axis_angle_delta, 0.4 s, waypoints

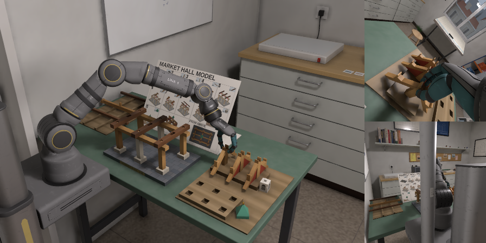R 475 -388 92, 0 0 -100, -1 -100 0, 20, tips 13 25 104, 18 56 105, 3 57 105. Base. Camera -498 -949 803, 69 54 -48, 61 -79 0

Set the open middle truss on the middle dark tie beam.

position: 0.0 0.0 -1.5; rotation: -0.12 -0.39 -0.91 0.1; gripper: 2.3; thumb: 0.0 -0.3 0.0; index: 0.0 0.1 0.0; middle: 0.0 -0.1 0.0
base: 0.0 0.0 0.0
